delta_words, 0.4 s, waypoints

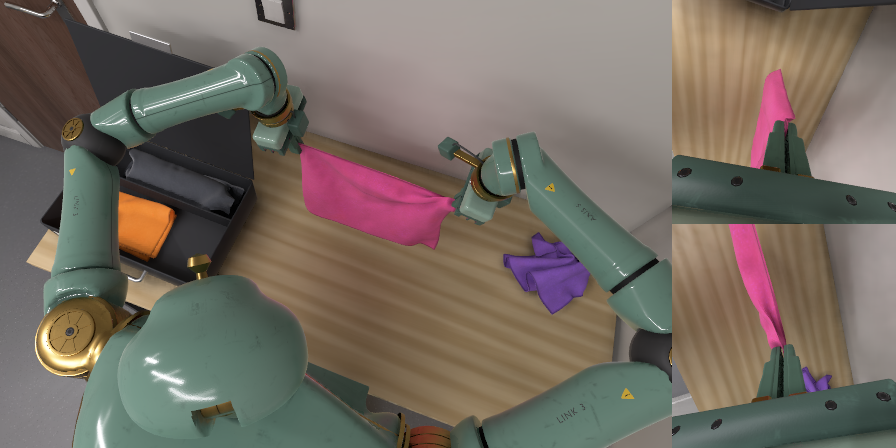R 239 720 376, -9 97 23, 38 -18 91, 3. L -63 720 492, 22 97 10, 33 -17 93, 2. Base. Camera 1838, 2 91 41, 100 -2 0

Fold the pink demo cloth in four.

R down 6 tipaway 0 open 2 L down 5 tipaway 0 close 1 B500500500
